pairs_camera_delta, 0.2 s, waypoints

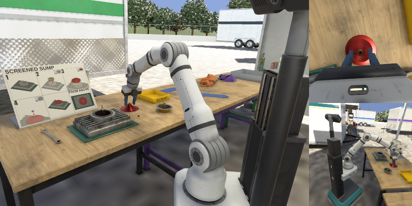R -151 0 1300, -18 81 55, 85 -15 51, 44. Base. Camera 461, 3 -95 -32

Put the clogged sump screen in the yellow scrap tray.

position x=+1 y=-19 z=-6 grip=-6
